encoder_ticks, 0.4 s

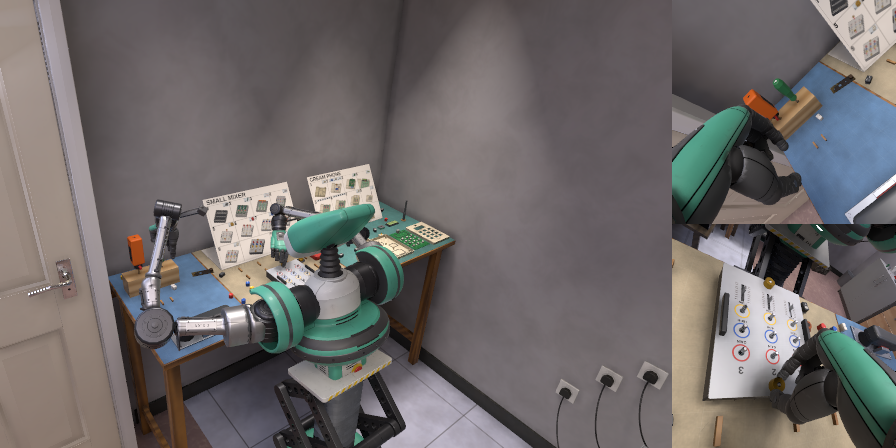R joints 105 25 -99 54 128 -107 -122, 543 -154 48, 1 2 -100, -90 44 0, 4, tips 15 33 124, 15 60 126, 6 44 71, -10 40 63, -21 39 57. L joints 110 75 -57 107 90 -95 22, 472 329 291, 0 0 -100, -99 17 0, 18, tips 15 -24 125, 15 -70 125, 7 -43 74, -10 -40 66, -21 -39 60. Torso joints 191. Base. Camera -785 764 1065, 66 -60 -45, -63 -77 8
3244,2337,927,2665,3509,830,659,4,15,33,124,15,60,126,6,44,71,-10,40,63,-21,39,57,3299,2900,1403,3265,3077,962,2303,18,15,-24,125,15,-70,125,7,-43,74,-10,-40,66,-21,-39,60,191,0,0,2048

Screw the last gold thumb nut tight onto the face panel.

3251,2448,934,2790,3549,999,909,0,16,48,118,18,42,119,7,44,66,-10,40,58,-21,40,53,3301,2898,1404,3264,3077,959,2303,18,15,-24,125,15,-70,125,7,-44,74,-10,-41,66,-21,-39,60,190,0,0,2048
